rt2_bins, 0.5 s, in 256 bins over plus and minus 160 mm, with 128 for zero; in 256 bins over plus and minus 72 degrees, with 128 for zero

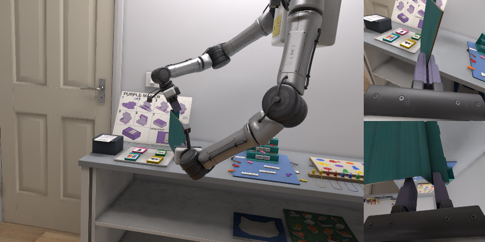R 481 -208 1007, -48 -12 -87, 25 -97 0, 30. L 381 172 920, 33 -94 1, -94 -33 0, 1. Base. Camera 232 1318 1250, 14 -97 -19, -99 -16 7

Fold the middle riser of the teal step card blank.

0 134 133 148 128 129 93 174 128 128 128 128 128 128 255 128 128 128
